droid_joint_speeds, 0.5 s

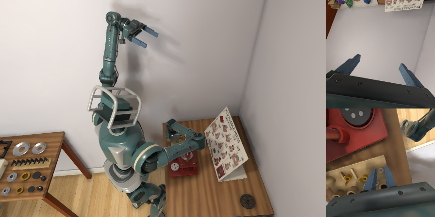R joints 79 17 -110 99 -105 69 -136, 383 -24 807, 1 0 -100, -67 74 0, 23. L joints 165 -12 128 23 113 106 155, 346 18 1670, 33 -86 -39, 91 40 -10, 110. Torso joints 415. Base. Camera -203 -772 2212, 39 55 -73, 74 -66 -10

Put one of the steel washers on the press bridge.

[-0.01, 0.00, -0.01, -0.01, -0.01, -0.01, 0.00, 1.00, 0.00, 0.00, 0.00, 0.00, 0.00, 0.00, 0.00, 0.00, 0.000, 0.000, 0.000, 0.000]
